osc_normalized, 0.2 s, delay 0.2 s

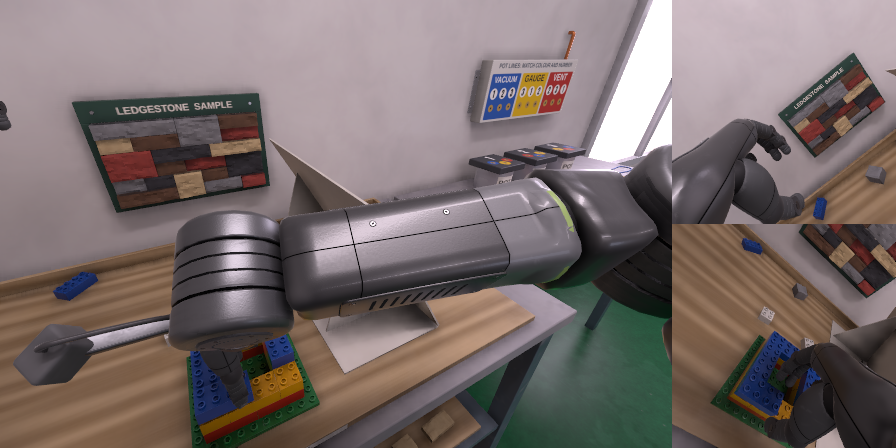R 389 137 105, -5 -2 -100, 87 50 -5, 46, tips 14 15 125, 24 76 126, 7 76 125, -10 42 58, -22 41 53. L 450 368 359, 49 18 -85, -80 -30 -52, 50, tips 15 -15 124, 24 -79 125, 6 -80 125, -10 -40 66, -22 -39 60. Base. Camera 176 6 425, 88 4 -48, 4 -100 -1

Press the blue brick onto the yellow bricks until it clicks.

[-0.022, -0.001, -0.102, 0.000, 0.000, 0.000, -0.05, 0.000, 0.000, 0.000, 0.000, 0.000, 0.000, 0.000, 0.000, 0.000, 0.001, 0.001, 0.006, -0.002, -0.001, 0.014, -0.004, 0.001, 0.001, 0.000, 0.000, 0.000, -0.04, 0.000, 0.000, 0.000, 0.000, 0.000, 0.000, 0.000, 0.000, 0.000, 0.000, 0.000, 0.000, 0.000, 0.000, 0.000, 0.000, 0.000, 0.000]
